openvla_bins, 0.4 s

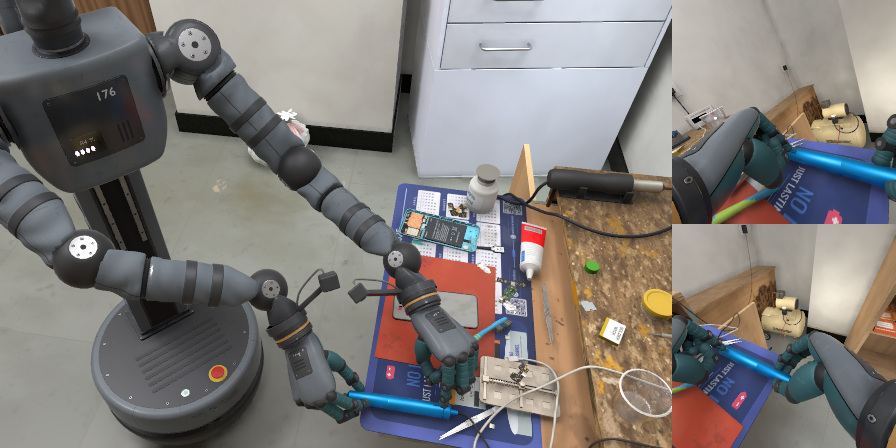R 34 269 845, 64 52 56, 1 73 -69, 11, tips 16 30 124, 24 56 125, 6 56 125, -11 42 56, -22 42 51. L 163 267 830, 7 98 21, -51 -14 85, 0, tips 21 -44 80, 17 -50 125, 7 -44 74, -10 -40 67, -22 -39 60. Camera 820, 0 -69 -73

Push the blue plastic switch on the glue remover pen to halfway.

128 128 128 128 128 128 0 128 131 127 127 127 127 128 127 127 128 128 128 128 128 128 127 128 128 128 128 128 0 128 128 128 128 129 128 128 128 128 128 128 128 128 128 128
